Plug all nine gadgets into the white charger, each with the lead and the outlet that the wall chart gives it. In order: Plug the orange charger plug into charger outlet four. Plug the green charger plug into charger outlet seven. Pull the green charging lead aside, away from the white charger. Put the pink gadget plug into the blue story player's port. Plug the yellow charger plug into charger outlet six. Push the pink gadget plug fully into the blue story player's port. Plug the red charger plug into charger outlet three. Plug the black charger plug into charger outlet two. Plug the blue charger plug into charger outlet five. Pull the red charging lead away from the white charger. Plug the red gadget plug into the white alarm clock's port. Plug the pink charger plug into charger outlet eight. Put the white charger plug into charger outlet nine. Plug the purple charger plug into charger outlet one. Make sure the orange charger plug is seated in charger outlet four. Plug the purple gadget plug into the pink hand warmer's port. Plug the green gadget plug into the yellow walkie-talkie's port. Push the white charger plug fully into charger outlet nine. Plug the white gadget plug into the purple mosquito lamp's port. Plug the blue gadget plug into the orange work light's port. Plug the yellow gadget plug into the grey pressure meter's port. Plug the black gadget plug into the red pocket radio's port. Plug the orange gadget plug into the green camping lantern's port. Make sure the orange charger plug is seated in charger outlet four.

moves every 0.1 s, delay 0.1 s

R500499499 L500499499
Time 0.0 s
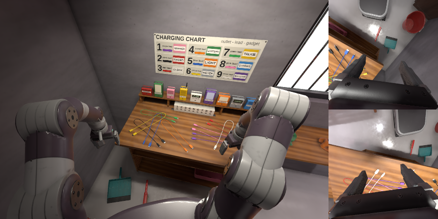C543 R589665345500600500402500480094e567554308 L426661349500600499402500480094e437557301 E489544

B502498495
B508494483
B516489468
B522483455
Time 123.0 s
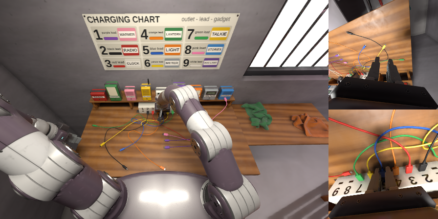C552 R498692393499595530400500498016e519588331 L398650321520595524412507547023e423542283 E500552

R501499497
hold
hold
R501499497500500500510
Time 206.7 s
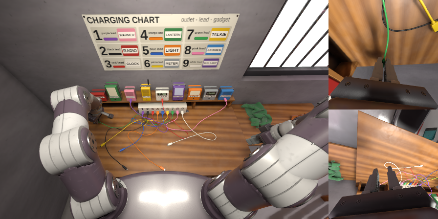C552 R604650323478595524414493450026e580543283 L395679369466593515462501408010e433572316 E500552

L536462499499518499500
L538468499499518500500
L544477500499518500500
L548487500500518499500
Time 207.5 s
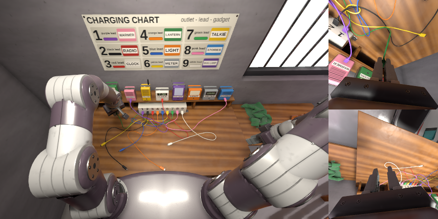C552 R604650323478595524414493450026e580543283 L434661369478593530419500441010e452557305 E500552

L554500500499519499500
L554500501500519499500
L549502504500518499500
L543504510500518499500
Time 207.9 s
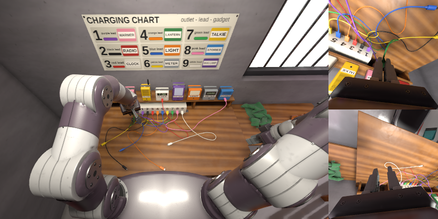C552 R604650323478595524413493450026e580543284 L458661370487593534406499466010e461556306 E500552

L532507523500518499500
L520510534500517499500
L510510537501514499500
L504508534502509499500
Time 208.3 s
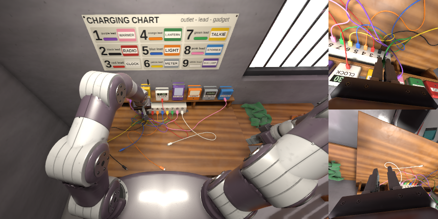C552 R604650323478595524413493450026e580543283 L470665382496594535400499491010e464562316 E500552

L501504523501505500500
L499501513501502500500
L499499505
hold
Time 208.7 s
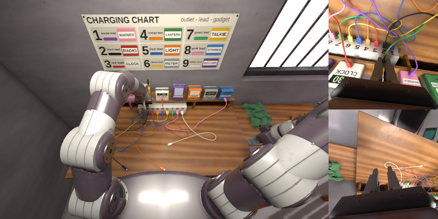C552 R604650323478595524413493450026e580543283 L471667391499593536400500498010e464566320 E500552

hold
hold
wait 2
L498499499
hold
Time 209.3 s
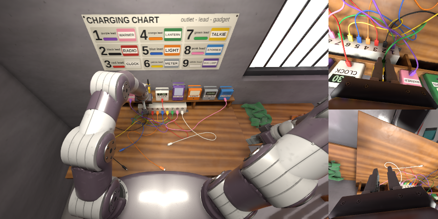C552 R604650323478595524414493450026e580543283 L471667391499593536400500498010e463566321 E500552

hold
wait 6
L499500503
L499501506
L499501509
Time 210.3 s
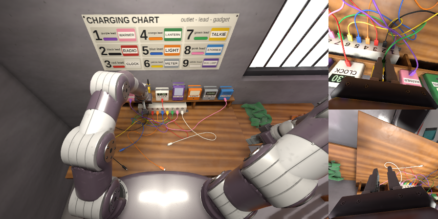C552 R604650323478595524414493450026e580543283 L471667392499593536400500498010e463567322 E500552

L499501511
L499500510
L499499508
L499498508
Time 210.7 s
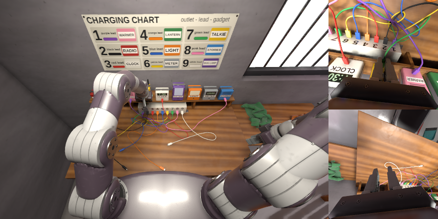C552 R604650323478595524414493450026e580543283 L471668397499593536400500498010e463569324 E500552

L499498509
L499498510
L499498511
hold
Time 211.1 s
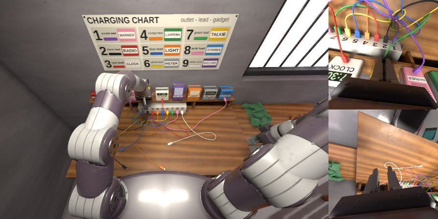C552 R604650323478595524414493450026e580543284 L470668399499594535400500498010e463571327 E500552

hold
hold
L499498502502500500500
L499499498501500500500
L499500497
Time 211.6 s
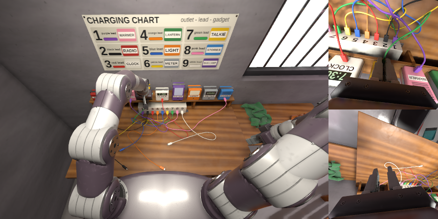C552 R604650323478595524414493450026e580543284 L470668399499594535400500498010e463571326 E500552

hold
hold
L499500497499500499510
hold
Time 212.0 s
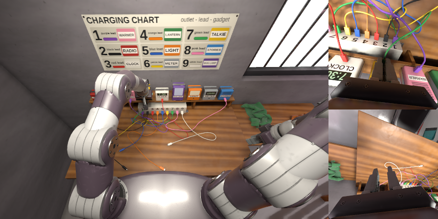C552 R604650323478595524414493450026e580543283 L470668398499594535400500498010e463570325 E500552

L499499498
hold
hold
hold
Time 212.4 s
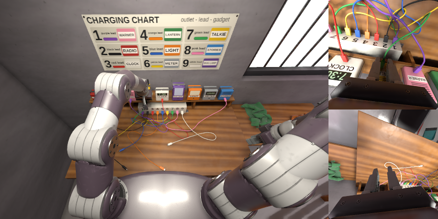C552 R604650323478595524414493450026e580543283 L470668398500594535400500498020e463570325 E500552

R493501504500501499500 L499496496
R486504510500502499500 L499490493500501500503
R477509518500504499500 L497481489
R469512526500506499500 L493474484500502500500
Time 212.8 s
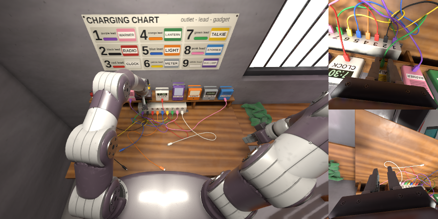C552 R599653328480595524412494453026e577543286 L470664395500594535400500499023e463566322 E500552

R464514530500507499500 L485474479500504500500
R462515531500508499500 L477477475499506500500
R461515531501508499500 L469485470499507499500
R462514532501507499500 L464494466499507499500
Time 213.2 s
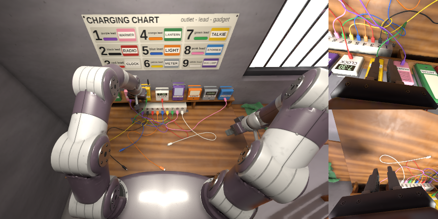C552 R582660342485596525407495464026e571546296 L461654385504594534400501507023e457555312 E500552

R462514532500507499500 L461498464499507500500
R462514533500508499500 L461499463499507500500
R462514533501508499500 L461499463498507500500
R463514532501507499500 L462499463498507500500
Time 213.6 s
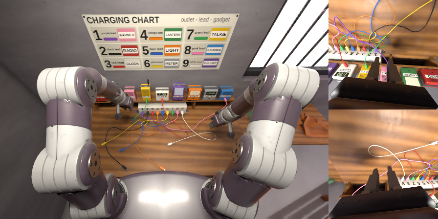C552 R566667356490596526403497475026e563551309 L446654369508594533402502518023e448550302 E500552

R462515533501507499500 L461500462499507500500
R463514534501507499500 L462500463499506500500
R462514534500507499500 L462500462498507500500
R462514534500507499500 L462500462498507500500
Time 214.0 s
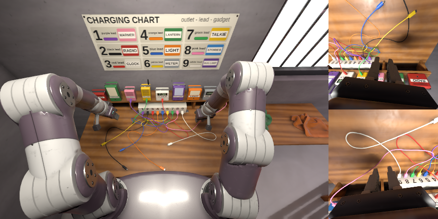C552 R550675370495597526401499486026e551558322 L429654353513594531404504529023e441549292 E500552

R462514534501507499500 L462499462498507500500
R465514533501507500500 L462497462498507500500
R473515528500506500500 L462496462498507500500
R482515523501504500500 L464495463498507500500
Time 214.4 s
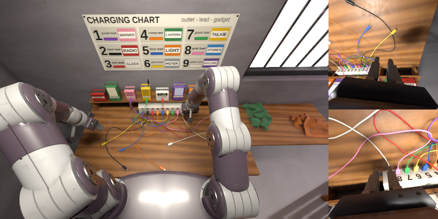C552 R535682384499597525400500496026e541569330 L413653337517594528408505539023e434548284 E500552

R490512517501502500500 L465494464498507500500
R497507509 L467495467498506501500
R501503504 L475496474499505501500
L484497482499503501500
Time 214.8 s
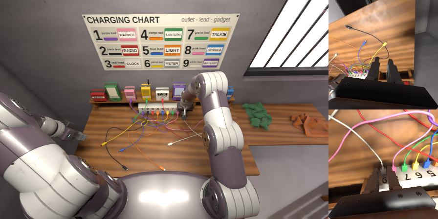C552 R532686389500597525400500497026e539575333 L400651323520594526412506547023e428548279 E500552

L493498491
L498499497
hold
hold
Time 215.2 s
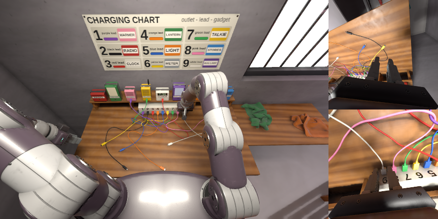C552 R532686389500597526400500497026e539575333 L398650321520595525412506548023e427548279 E500552

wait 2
R501499499 L502499499
R502499499
L502499499
hold
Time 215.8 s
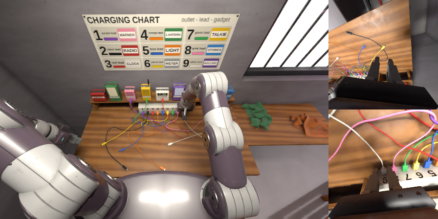C552 R532686389500597526400500497026e539575333 L398650321520595524412506548023e428548279 E500552

hold
hold
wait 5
R501503502
R501506505
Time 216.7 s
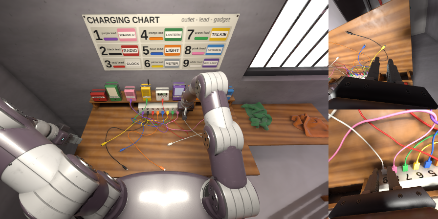C552 R532686390500597526400500497026e539576334 L398650321520595524412506548023e428548279 E500552

R501509507501501500500
R501511507
R500509504
R501506502
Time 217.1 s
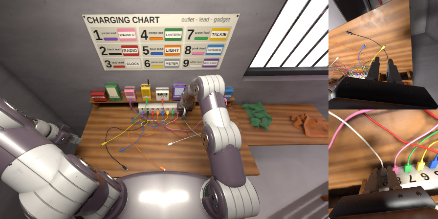C552 R532691393500597526400500498026e539581336 L398650321520595524412506548023e428548279 E500552

R501503500
hold
hold
R500499499500500501474
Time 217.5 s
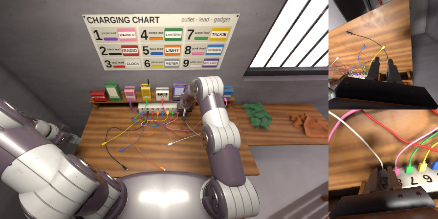C552 R532692393500596526400500498026e539581336 L398650321520595524412506548023e428548279 E500552

hold
R501499500
hold
hold
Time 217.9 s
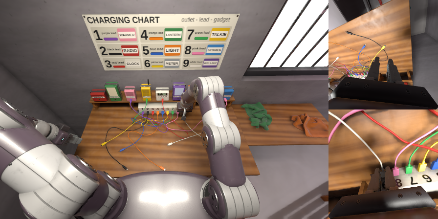C552 R532692393499597526400500498016e539581336 L398650321520595524412506548023e428548279 E500552

hold
R501499500501500500500
R501499501502499500500
R501498503502499500500
R501498504502500500500
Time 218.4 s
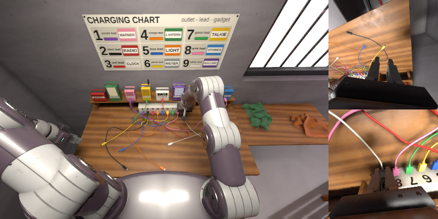C552 R532692393499596527400500497016e539581336 L398650321520595525412506548023e428548279 E500552

R501498506 L501499499
R501497507
hold
hold
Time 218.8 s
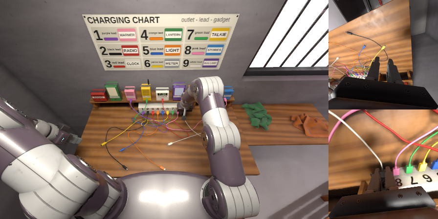C552 R532692394499596527400500497016e539582337 L398650321520595525412506548023e428548280 E500552

R501498501501500500500
R501499498
R501499497500500500500
hold
hold
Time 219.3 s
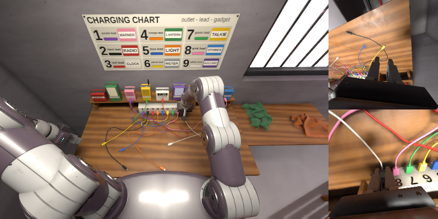C552 R533692393499596527400500497016e539581336 L398651321520595524412506548023e428548279 E500552

hold
R501499498500500500510
hold
hold
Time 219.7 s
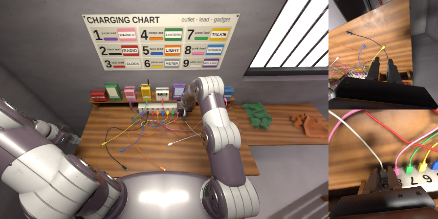C552 R533692393499596527400500497026e539581336 L398650321520595524412506548023e428548279 E500552

hold
hold
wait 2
R501495496
R501490492
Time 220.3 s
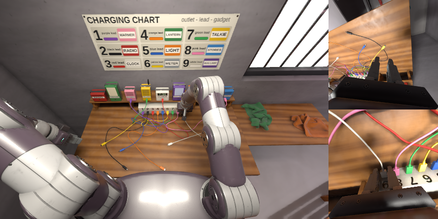C552 R533691393499596527400500497026e539580336 L398650321520595524412506548023e428548279 E500552

R500484489500497500500
R499481488500494500503
R499480489501490501500
R498483489501485501500
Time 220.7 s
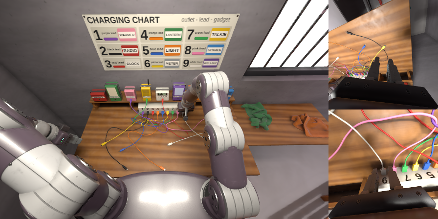C552 R532684388496596528401500488029e540572332 L398650321520595524412506548023e428548279 E500552

R496488487500482501500
R495493485500482501500
R494496483500482501500
R493498482500481501500
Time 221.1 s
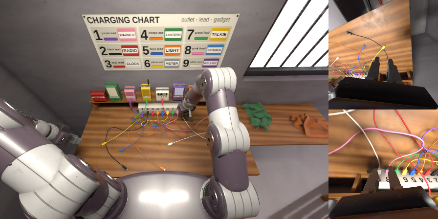C552 R530680382488596526408499462029e542567329 L398650321520595524412506548023e428548279 E500552

R492499480500481501500
R493500480500481501500
R493500480500481502500
R492499480500481502500
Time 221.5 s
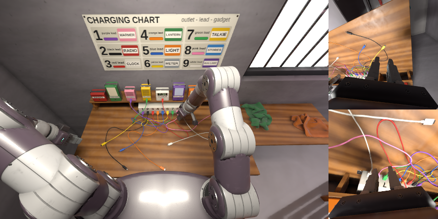C552 R526680374479595522422497437029e542565327 L398650321520595524412506548023e428548279 E500552

R492499480500481501500
R493500480500482501500
R493500480500481502500
R493499481500481502500
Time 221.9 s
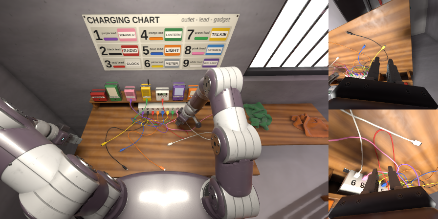C552 R523680365472595515444497417029e543564324 L398650321520595524412506548023e428548279 E500552

R492499480500481501500
R492500480499482501500
R493500481499482501500
R493501481499481501500
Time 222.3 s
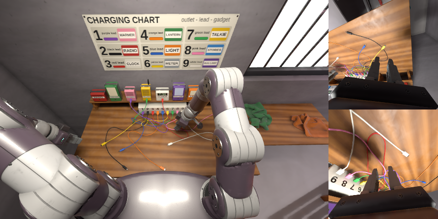C552 R519680357468594506470496405029e542564323 L398650321520595524412506548023e428548279 E500552

R493504481499482501500
R493506481499482502500
R493507482499482502500
R494508483499482501500
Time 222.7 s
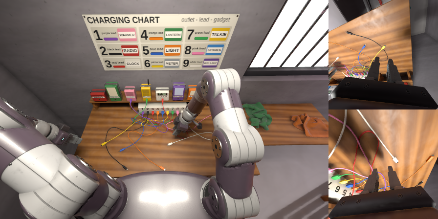C552 R515683349466594495498494400029e540566324 L398650321520595524412506548023e428548279 E500552

R494508483500482501500
R494508482500482501500
R494508483499482501500
R495508485499484501500
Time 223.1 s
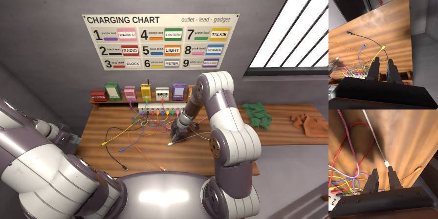C552 R513687342467593485526494404029e537569325 L398650321520595524412506548023e428548279 E500552

R496506489499488501500
R498503493499493500500
R500501496500496500500
R500500497
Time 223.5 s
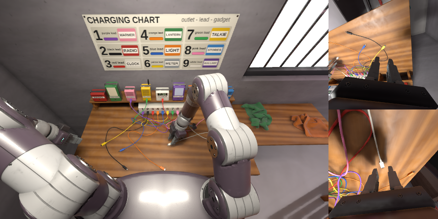C552 R511689338469593480539493408029e535571326 L398650321520595524412506548023e428548279 E500552

hold
hold
hold
R501504500500500500497
R502510500500499500496
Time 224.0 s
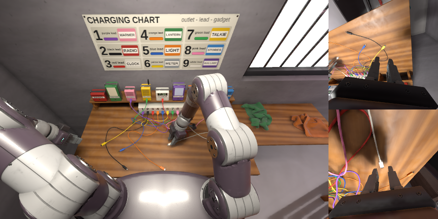C552 R511690338469593480539493408029e535572326 L398650321520595524412506548023e428548279 E500552

R502514500
R501516500501499500500
R501513500
R501507499
